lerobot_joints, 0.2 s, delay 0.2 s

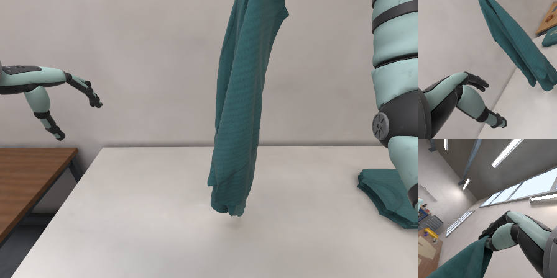R joints 96 31 5 50 130 -94 -5, 530 -82 1588, 13 84 -53, 8 52 85, 0, tips 9 33 104, 18 37 104, 3 41 106. L joints 82 99 -44 127 116 -69 54, 406 227 1346, 25 -15 -96, -87 40 -29, 70, tips 13 2 105, 18 -81 106, 3 -81 105. Torso joints 363. Base. Head 0 33. Camera 98 0 1512, 82 0 -57, 0 -100 0
{"right_j1.pos": 96.4, "right_j2.pos": 30.6, "right_j3.pos": 5.1, "right_j4.pos": 50.1, "right_j5.pos": 129.5, "right_j6.pos": -93.9, "right_j7.pos": -4.7, "right_grip.pos": 0, "right_thumb_x.pos": 8.9, "right_thumb_y.pos": 33.2, "right_thumb_z.pos": 104.5, "right_index_x.pos": 17.7, "right_index_y.pos": 37.4, "right_index_z.pos": 103.7, "right_middle_x.pos": 3.2, "right_middle_y.pos": 41.4, "right_middle_z.pos": 106.5, "left_j1.pos": 81.9, "left_j2.pos": 99.0, "left_j3.pos": -43.9, "left_j4.pos": 126.9, "left_j5.pos": 115.9, "left_j6.pos": -68.5, "left_j7.pos": 53.8, "left_grip.pos": 87, "left_thumb_x.pos": 12.6, "left_thumb_y.pos": 1.6, "left_thumb_z.pos": 104.8, "left_index_x.pos": 17.6, "left_index_y.pos": -80.8, "left_index_z.pos": 105.6, "left_middle_x.pos": 3.3, "left_middle_y.pos": -80.6, "left_middle_z.pos": 105.3, "t1.pos": 362.6, "forward.pos": 0.0, "left.pos": 0.0, "turn_left.pos": 0.0, "pan.pos": -0.1, "tilt.pos": 33.0}

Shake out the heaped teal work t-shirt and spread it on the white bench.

{"right_j1.pos": 97.1, "right_j2.pos": 30.2, "right_j3.pos": 5.4, "right_j4.pos": 50.1, "right_j5.pos": 133.5, "right_j6.pos": -96.8, "right_j7.pos": -2.8, "right_grip.pos": 0, "right_thumb_x.pos": 16.6, "right_thumb_y.pos": 62.9, "right_thumb_z.pos": 89.3, "right_index_x.pos": 14.9, "right_index_y.pos": 20.4, "right_index_z.pos": 93.6, "right_middle_x.pos": 4.9, "right_middle_y.pos": 28.3, "right_middle_z.pos": 98.8, "left_j1.pos": 63.3, "left_j2.pos": 108.3, "left_j3.pos": -48.3, "left_j4.pos": 132.5, "left_j5.pos": 98.3, "left_j6.pos": -30.3, "left_j7.pos": 44.7, "left_grip.pos": 87, "left_thumb_x.pos": 12.6, "left_thumb_y.pos": 1.6, "left_thumb_z.pos": 104.8, "left_index_x.pos": 17.6, "left_index_y.pos": -81.0, "left_index_z.pos": 105.5, "left_middle_x.pos": 3.3, "left_middle_y.pos": -80.8, "left_middle_z.pos": 105.3, "t1.pos": 362.6, "forward.pos": 0.0, "left.pos": 0.0, "turn_left.pos": 0.0, "pan.pos": -0.1, "tilt.pos": 32.9}
